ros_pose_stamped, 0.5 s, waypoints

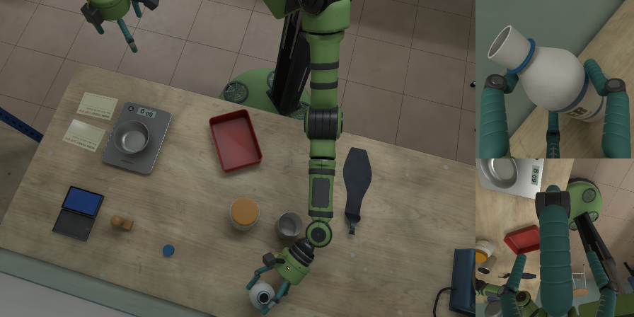R 483 10 340, 0 0 -100, 0 -100 0, 102. L 492 722 92, 89 33 -30, 29 -94 -17, 79. Camera 498 608 1035, -14 -26 -96, -88 48 0
right_pose: {position: {x: 0.4834, y: 0.0102, z: 0.3402}, orientation: {x: -1.000, y: 0.000, z: 0.000, w: 0.000}}
right_gripper: {position: 0.1019}
left_pose: {position: {x: 0.4924, y: 0.7215, z: 0.0920}, orientation: {x: -0.805, y: -0.069, z: -0.569, w: 0.155}}
left_gripper: {position: 0.0792}

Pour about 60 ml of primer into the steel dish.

right_pose: {position: {x: 0.4839, y: 0.0113, z: 0.3399}, orientation: {x: -1.000, y: 0.000, z: 0.000, w: 0.000}}
right_gripper: {position: 0.1020}
left_pose: {position: {x: 0.4931, y: 0.7221, z: 0.1235}, orientation: {x: -0.807, y: -0.071, z: -0.567, w: 0.152}}
left_gripper: {position: 0.0713}
